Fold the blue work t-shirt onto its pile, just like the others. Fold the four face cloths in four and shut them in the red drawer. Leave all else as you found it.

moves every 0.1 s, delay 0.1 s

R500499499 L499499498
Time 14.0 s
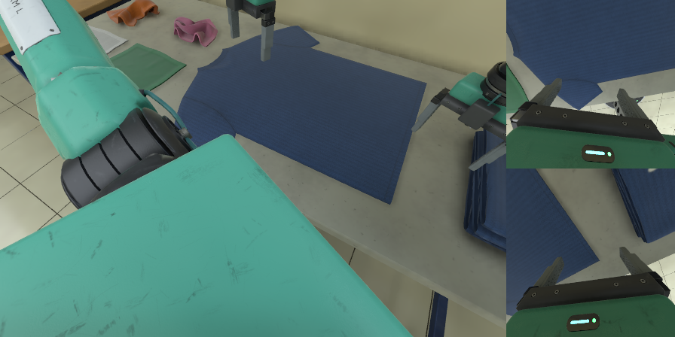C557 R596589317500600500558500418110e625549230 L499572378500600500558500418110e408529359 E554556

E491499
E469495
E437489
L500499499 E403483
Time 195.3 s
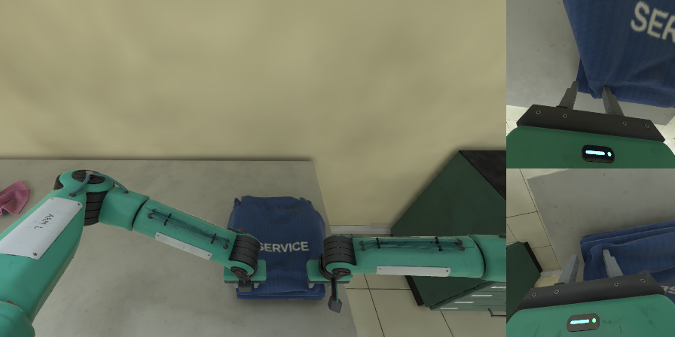C546 R551687303500600500400500501048e636600283 L493687304500600500600500499048e409598320 E500546

R503490499 L495490499e496491503
R502480498500500500506 L497480498500500500506e495487504
R502471498 L497470497e494484504
R502466498 L496466497e493481504
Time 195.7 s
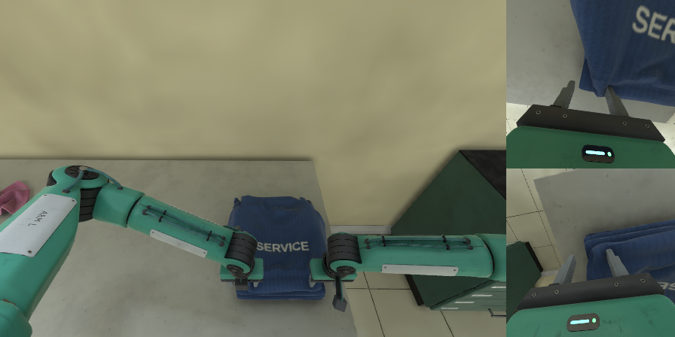C546 R553681303500600500400500501060e639596282 L492681304500600500600500499060e407593321 E500546

R504468497500505499500 L494468497500503500500e492480504
R507473497500509499500 L491473497500506500500
R511477496500512500500 L485476496500508500500
R514477496500512500500 L481477496500508500500
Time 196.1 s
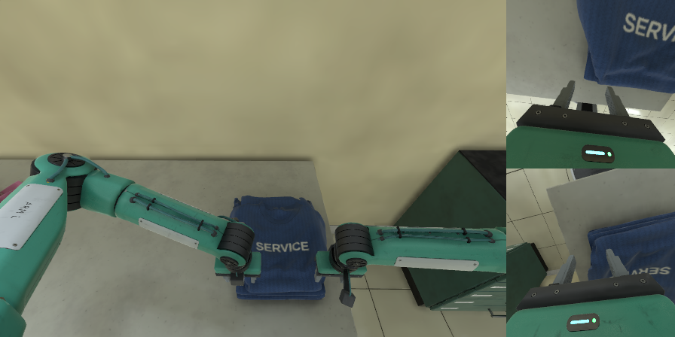C546 R555669302500600500400500510060e643591279 L489669303500600500600500493060e402585322 E500546

R518478495499512500500 L476478496500508500500
R522478496500512500500 L471479495500508500500
R526479496500512500500 L466480495500508500500e467476488
R529480495500512500500 L463481495500508501500
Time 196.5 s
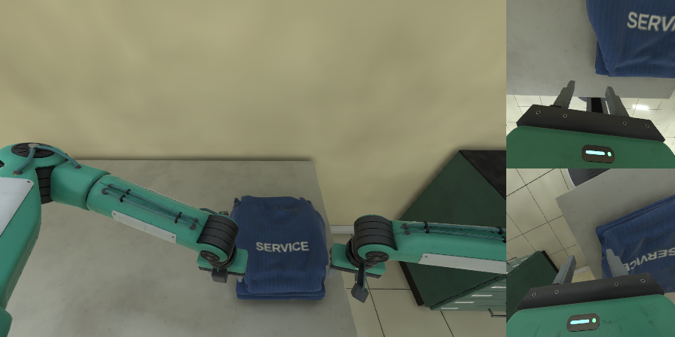C546 R564660300500600500404500527060e650583270 L479660301501600500598499482060e390577319 E500546

R532482495500512500500 L459482495500508501500
R535484495500512500500 L455484495500508500500
R537485494500512499500 L451486494500508500500
R537487494500511499500 L452488494500507500500e456480461
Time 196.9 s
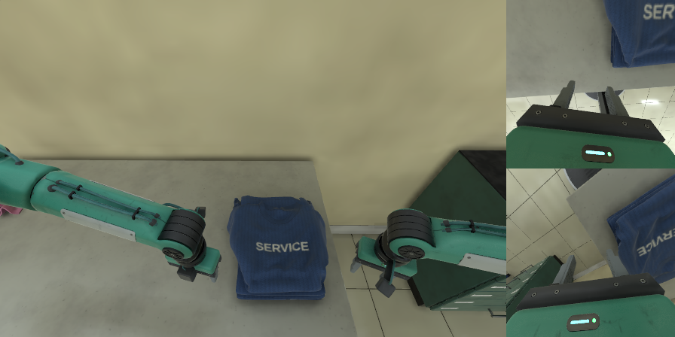C546 R578653299499600500410499544060e658573254 L461653300501600500595499470060e371568307 E500546

R524492496500507500500 L469492496499505501500
R509497498
L499500500500500501500
hold
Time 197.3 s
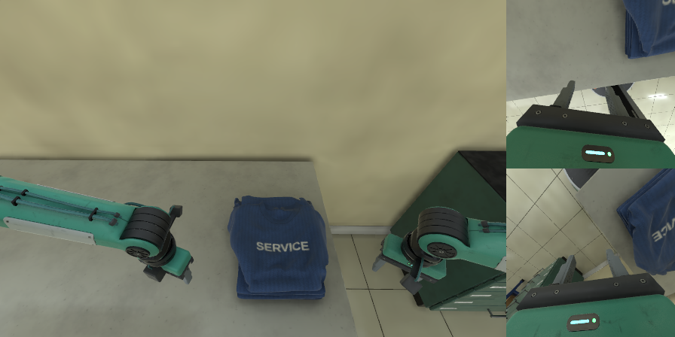C546 R586651298500600500414500551060e660569248 L451651299500600500593500464060e364565302 E500546

hold
hold
hold
hold
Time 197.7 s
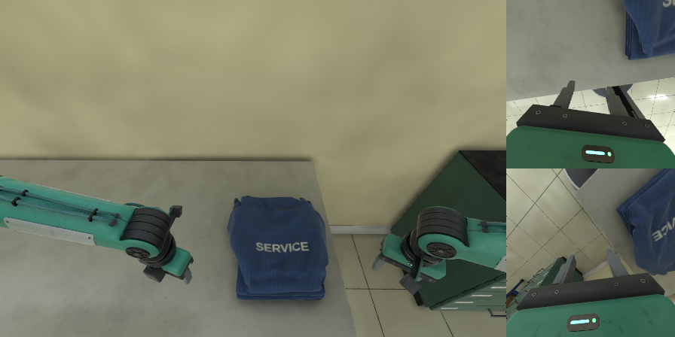C546 R586651298500600500414500551060e660569247 L451651299500600500594500465060e364565301 E500546

R500499499 L500500499
hold
hold
hold
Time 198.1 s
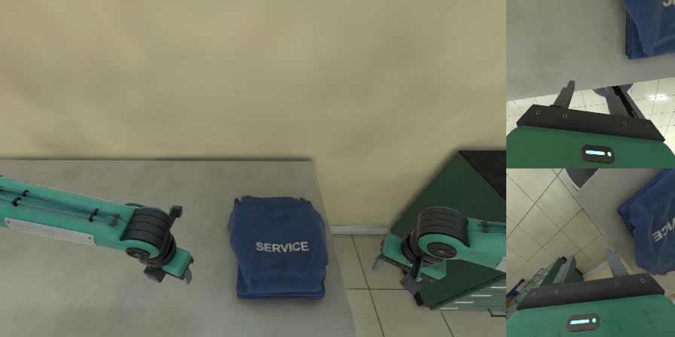C546 R586651297500600500414500551060e660569247 L451651299500600500594500465060e364565301 E500546

R484503502500496500497 L518503501500497500497
R470507505500492500494 L537506504500495500493
R464510508500489500500 L547509507500494500500
R467511508500489500496 L544510508500493499500e544516531
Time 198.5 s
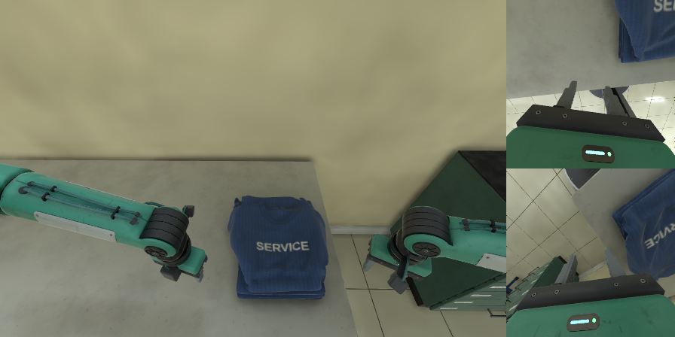C546 R577653300500600500409500542054e657576258 L463653301499600500596500470053e376570311 E500546

R468510505500490500500e483519538 L541511505500493499500e541514526
R469510503500490500497e482516536 L537511503500493499494
R471511504501490500500 L534511503500493500500
R473513504500490500497 L532513504500493500497
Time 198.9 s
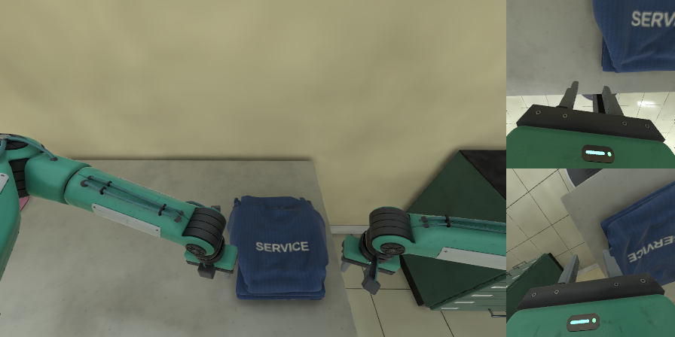C546 R565657302500600500405500530047e651581269 L478657303500600499598500479047e389574319 E500546

R475514504500490500500 L530514503500493499500
R478515504500490500497 L527514503501493499497
R480515502501489500500 L522515502501494500500
R482515501501489500497 L520515501501494500497
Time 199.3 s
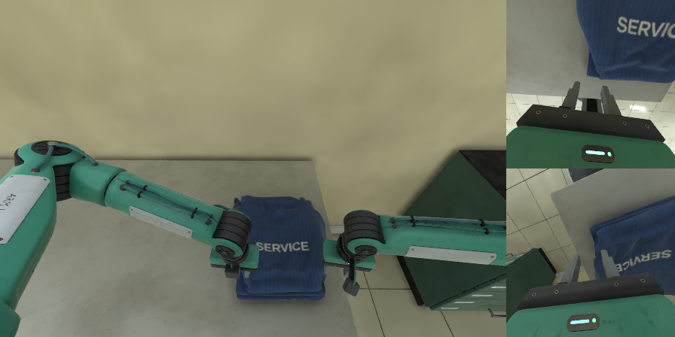C546 R556663304500600500401501516041e644588280 L490663304500600500599500489041e402581323 E500546

R484515500500490500500 L516516500500493499500e517512502
R487516500500491500500 L513516500500493499500e514513500
R489517499500494500500 L510517500e512513499
R491518499 L509518499e511513499
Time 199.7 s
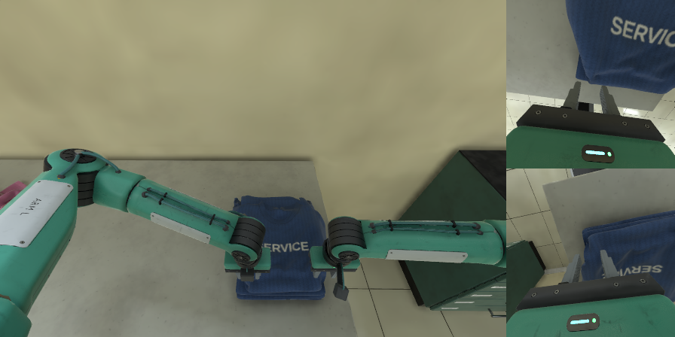C546 R550671305501600500400501502038e638593285 L497670305500600500600500499038e410587324 E500546

R491519499 L507520498
R493521499 L506521499
R494523498 L504523499
R496522498 L503522499
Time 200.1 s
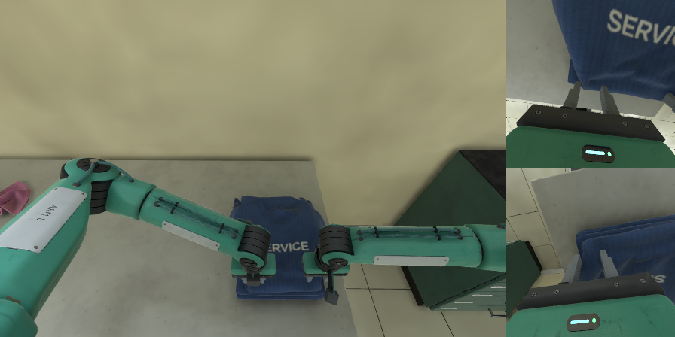C546 R547679305501600500400501501038e634598287 L500679305500600500600500499038e414593323 E500546

R497513499 L501514499
R499504499
hold
hold
hold
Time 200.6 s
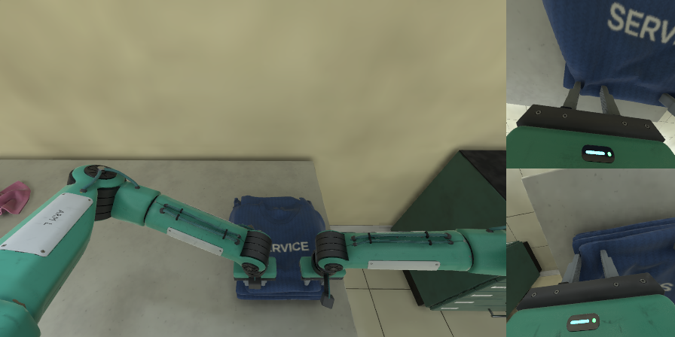C546 R546684305501600500400501501038e632601287 L501684305500600500600500498038e416597322 E500546

R499499500
R500499501 L499499500
R500499501
hold
hold
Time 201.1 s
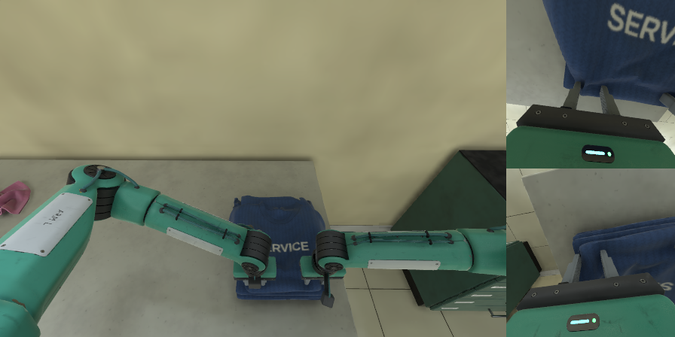C546 R546684305501600500400501501038e632601287 L500684305500600500600500498038e416597322 E500546

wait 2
R499500499 L500500499
R499502499 L500502499
R499504499 L500504499
R499503499 L499504499
R499501499
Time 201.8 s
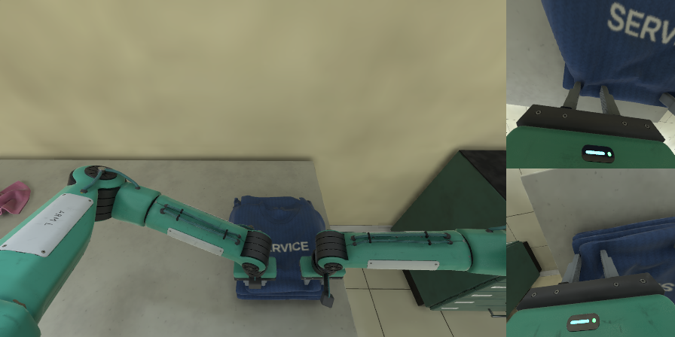C546 R546685305501600500400501501038e632602287 L501685305500600500600500498038e416598322 E500546

L499501500
R499500499 L499502500
R499501499 L499502499
L500501499
